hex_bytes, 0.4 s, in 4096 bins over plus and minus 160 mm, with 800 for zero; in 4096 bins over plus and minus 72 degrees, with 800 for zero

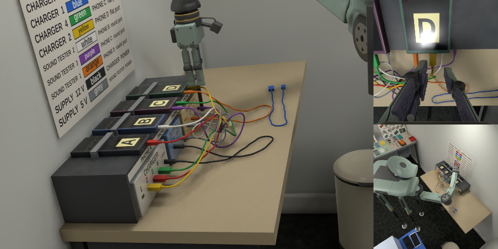R -42 412 1328, 0 100 0, 28 0 96, 30. Base. Camera 1360, -6 38 92, 99 17 0

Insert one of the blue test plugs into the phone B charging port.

631A6A7877FF805997A55800800800
